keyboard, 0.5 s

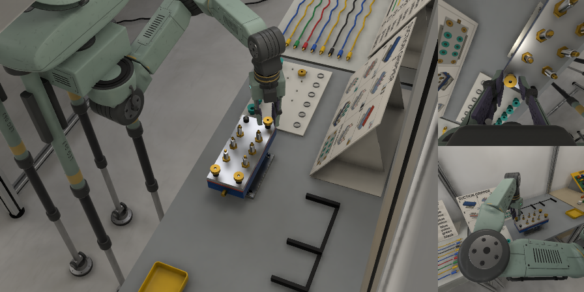R 49 1060 1015, 0 100 0, -99 0 -13, 29. Base. Camera 2029, -6 75 66, 100 8 0

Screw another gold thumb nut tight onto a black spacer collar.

> x20
